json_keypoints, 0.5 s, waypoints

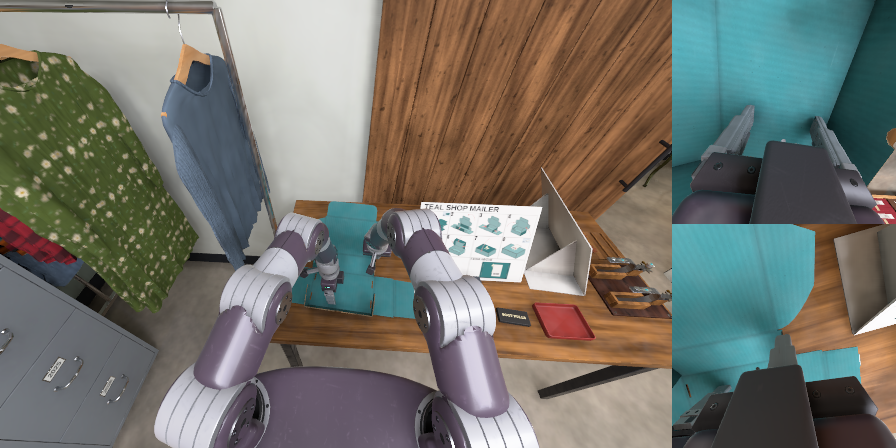R 602 -109 92, 36 -11 -93, -9 -99 8, 0. L 484 47 16, -1 -10 -99, -100 8 0, 82. Base. Camera 20 5 905, 67 5 -74, 7 -100 0
{"right": {"points": [558.6, -96.1, 203.5, 603.1, -99.0, 91.6, 601.4, -118.8, 93.2]}, "left": {"points": [485.4, 59.4, 135.4, 433.8, 51.6, 15.9, 535.1, 43.4, 16.0]}, "base": [0.0, 0.0, 0.000]}

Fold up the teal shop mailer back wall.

{"right": {"points": [508.8, -92.0, 201.4, 551.3, -94.9, 88.8, 549.6, -115.2, 90.5]}, "left": {"points": [483.9, 60.5, 125.9, 434.2, 51.9, 6.2, 533.2, 43.8, 6.9]}, "base": [-0.1, 0.0, 0.000]}
